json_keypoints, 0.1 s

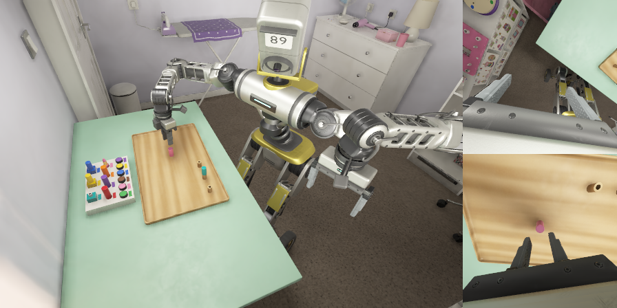R 333 -318 99, 1 -1 -100, 9 100 -1, 35. L 281 372 297, 0 0 -100, 0 -100 0, 110. Base. Camera 742 462 781, -54 -51 -67, -71 70 3
{"right": {"points": [331.8, -317.6, 218.7, 330.3, -345.8, 98.9, 335.3, -291.1, 98.6]}, "left": {"points": [281.4, 372.3, 416.9, 281.3, 307.3, 296.9, 281.3, 437.3, 296.9]}, "base": [0.0, 0.0, 0.000]}

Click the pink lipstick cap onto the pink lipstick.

{"right": {"points": [328.5, -316.9, 210.2, 326.0, -344.3, 90.2, 331.0, -289.6, 90.2]}, "left": {"points": [281.7, 372.1, 416.9, 281.7, 307.2, 296.9, 281.7, 437.2, 296.9]}}
